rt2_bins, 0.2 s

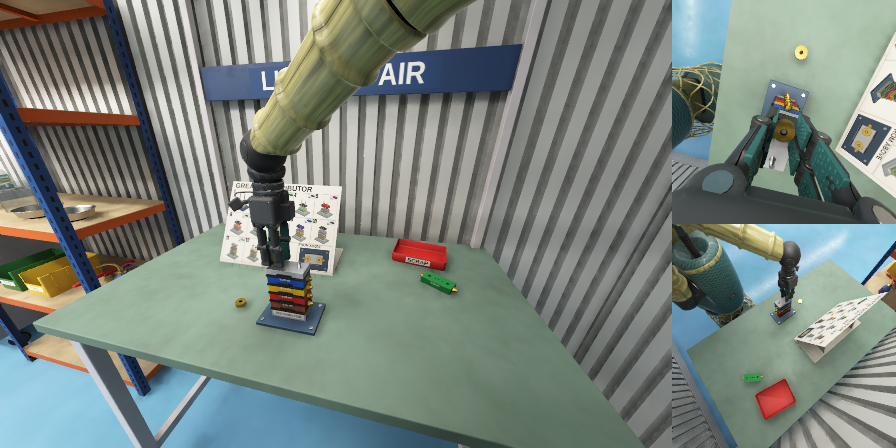R 600 124 173, -1 0 -100, 97 -24 -1, 24. Base. Camera 143 -3 435, 93 -2 -38, -3 -100 0

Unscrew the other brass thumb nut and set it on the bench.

0 128 129 128 128 128 163 221 128 128 128
